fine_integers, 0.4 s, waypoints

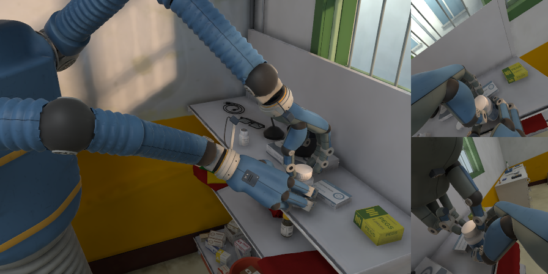R 839 320 52, 47 67 -57, 82 -57 0, 57, tips 26 32 198, 42 115 200, 12 115 199, -19 69 90. L 844 329 125, 0 -1 -100, -65 -76 0, 55, tips 27 -34 198, 42 -115 199, 11 -115 199, -18 -65 106. Camera 968 -630 710, -36 81 -46, 92 40 -2
83875,32047,5159,-21828,-11360,-11370,5688,2571,3200,19790,4218,11475,19993,1154,11481,19945,-1871,6875,9028,84401,32926,12471,29451,-10815,70,5469,2652,-3420,19775,4198,-11468,19938,1086,-11491,19893,-1832,-6475,10624

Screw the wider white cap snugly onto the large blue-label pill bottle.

83825,32104,5119,-21844,-11341,-11344,4272,2849,6501,19083,4026,9697,19600,1081,9856,19437,-1867,6790,9020,84431,32953,12443,29525,-10796,-42,4474,2647,-3695,19783,4196,-10808,19938,1084,-10955,19892,-1837,-6464,10586
